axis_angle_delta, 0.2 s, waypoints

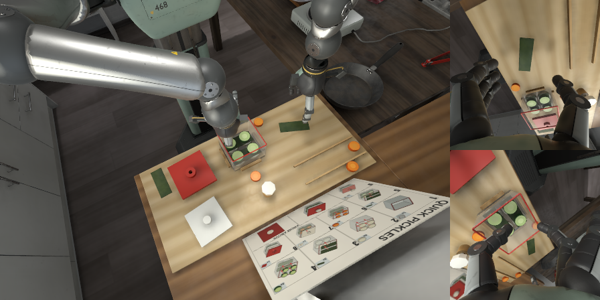R 424 -18 164, -34 17 -92, -83 40 38, 43, tips 0 -31 145, 23 102 129, 0 29 147, -23 103 129. L 454 228 149, -1 0 -100, 92 -39 -1, 93, tips 0 59 146, 23 -52 147, 0 -52 147, -23 -52 147. Base. Camera 777 -138 761, -43 11 -90, 44 89 -10

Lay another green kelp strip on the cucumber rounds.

right position: 0.2 -5.1 0.5; rotation: -0.07 -0.17 0.98 21.6; gripper: 4.3; thumb: 0.0 0.0 0.0; index: 0.0 -0.1 0.1; middle: 0.0 0.1 0.0; ring: 0.0 0.0 0.0
left position: 0.0 0.0 -0.8; gripper: 7.8; thumb: 0.0 -0.7 -0.1; index: 0.0 1.1 0.0; middle: 0.0 1.0 0.0; ring: 0.0 1.2 0.0
base: 0.0 0.0 0.0
